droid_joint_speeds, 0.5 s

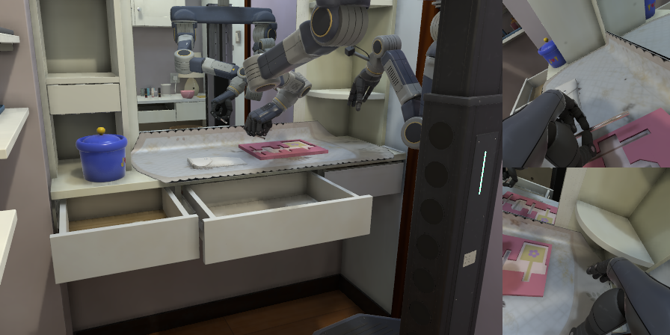R joints -57 15 49 132 -25 -101 28, 411 -180 943, 13 18 -98, 85 -53 1, 96, tips 15 -12 123, 21 106 124, 4 106 125, -13 107 122, -28 104 102. L joints 2 66 -88 55 30 -103 140, 587 116 827, 23 9 -97, -13 -98 -12, 0, tips 18 -36 106, 19 -53 108, 7 -44 68, -10 -41 60, -21 -40 55. Torso joints 572. Base. Camera -703 921 1143, 82 -50 -27, -52 -85 0

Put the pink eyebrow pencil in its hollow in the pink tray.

[0.00, 0.00, 0.00, 0.00, 0.00, 0.00, 0.00, 0.00, 0.000, 0.000, 0.000, 0.000, 0.000, 0.000, 0.000, 0.000, 0.000, 0.000, 0.000, 0.000, 0.000, 0.000, 0.000, -0.33, -0.01, 0.08, -0.61, 0.05, 0.20, -0.12, 1.00, 0.000, 0.000, 0.000, 0.000, 0.000, 0.000, 0.000, 0.000, -0.002, 0.000, 0.000, 0.000, 0.000, 0.000, 0.000, 0.000, 0.000, 0.000, 0.000]
